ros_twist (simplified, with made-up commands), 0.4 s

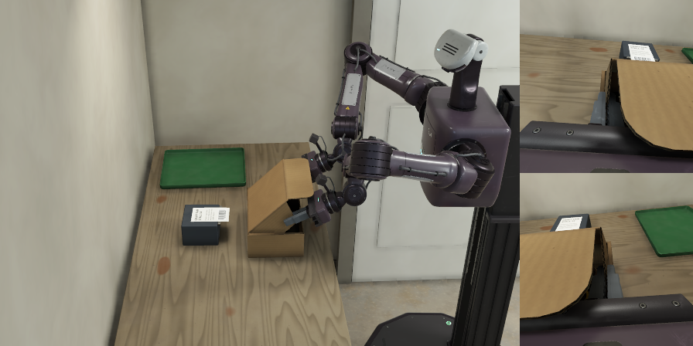R 543 -125 125, 89 4 -45, 5 -100 1, 3. L 532 109 127, 89 4 -45, 4 -100 0, 2. Base. Camera 555 1724 1241, 3 -86 -51, -100 -3 -1

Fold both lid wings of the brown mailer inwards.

right_twist: {linear: {x: 0.000, y: 0.000, z: 0.000}, angular: {x: 0.00, y: 0.00, z: 0.00}}
right_gripper: {position: 0.023}
left_twist: {linear: {x: 0.000, y: 0.000, z: 0.000}, angular: {x: 0.00, y: 0.00, z: 0.00}}
left_gripper: {position: 0.000}
cmd_vel: {linear: {x: 0.000, y: 0.000}, angular: {z: 0.000}}
